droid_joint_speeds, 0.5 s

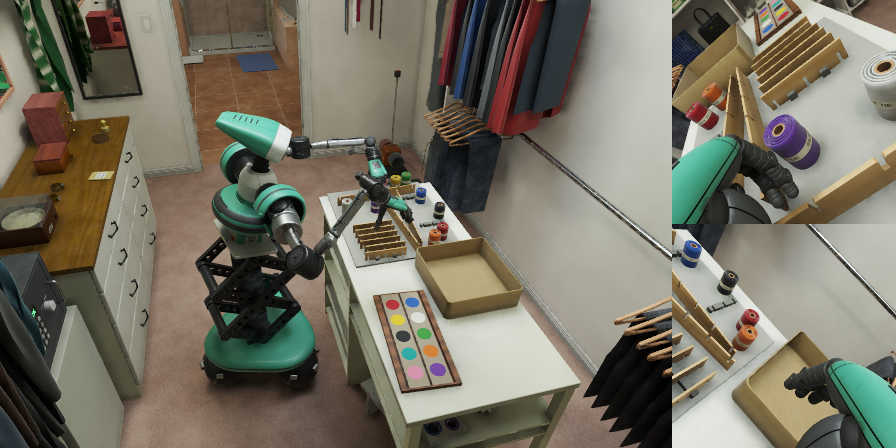R joints -60 77 117 108 97 -95 6, 378 -492 284, 0 0 -100, 100 0 0, 96, tips 15 -12 123, 21 106 124, 4 106 125, -13 107 122, -28 104 102. L joints 99 10 -78 41 117 -81 -73, 628 -5 70, -1 -5 -100, 20 98 -5, 20, tips 15 -29 124, 24 -65 126, 6 -64 125, -10 -40 67, -21 -39 60. Torso joints 167. Base. Camera -449 -1586 1293, 39 70 -60, 88 -48 0

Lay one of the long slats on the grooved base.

[0.00, 0.00, 0.00, 0.00, 0.00, 0.00, 0.00, 0.00, 0.000, 0.000, 0.000, 0.000, 0.000, 0.000, 0.000, 0.000, 0.000, 0.000, 0.000, 0.000, 0.000, 0.000, 0.000, -0.05, -0.01, 0.01, -0.02, -0.02, 0.03, -0.04, 0.79, 0.000, 0.000, 0.000, 0.000, 0.000, 0.000, 0.000, 0.000, 0.000, 0.000, 0.000, 0.000, 0.000, 0.000, 0.000, 0.000, 0.000, 0.000, 0.000]
